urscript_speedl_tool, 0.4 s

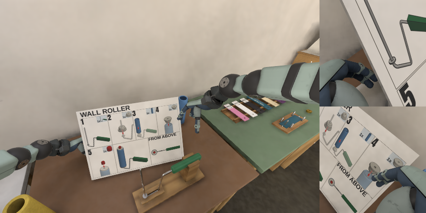R 107 384 367, -26 90 -36, -48 20 85, 81, tips 13 -11 103, 20 89 104, 5 90 105, -9 34 56. L -293 563 374, 66 74 -8, -11 -1 -99, 50, tips 13 -8 105, 20 -71 105, 6 -70 105, -8 -34 55. Base. Head -11 39. Camera 626, 0 63 77, 100 0 0

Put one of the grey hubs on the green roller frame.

speedl(in_tool([0.000, 0.000, 0.000, 0.00, 0.00, 0.00]), a=5) # right
rq_move(0) # right
set_thumb([0.000, 0.000, 0.000]) # right
set_index([0.000, 0.000, 0.000]) # right
set_middle([0.000, 0.000, 0.000]) # right
set_ring([0.000, 0.000, 0.000]) # right
speedl(in_tool([-0.001, -0.002, 0.083, 0.00, 0.00, 0.00]), a=5) # left
rq_move(94) # left
set_thumb([0.000, 0.000, 0.000]) # left
set_index([0.000, 0.000, 0.000]) # left
set_middle([0.000, 0.000, 0.000]) # left
set_ring([0.000, 0.000, 0.000]) # left
set_base([0.000, 0.000, 0.000])
set_head([0.00, 0.00])
